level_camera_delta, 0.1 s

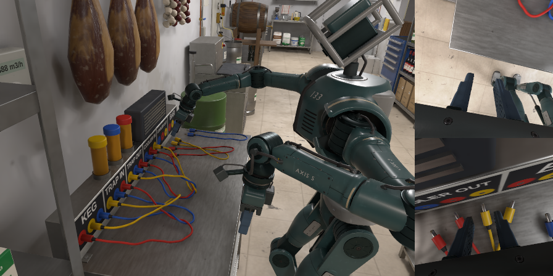R -129 577 1323, -39 92 7, 21 1 98, 32. L 104 505 616, -14 99 3, 18 0 98, 32. Base. Camera 647, 1 42 91, 100 -3 0

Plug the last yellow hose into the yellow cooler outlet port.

R500503500500500500500 L500500500 B500500500
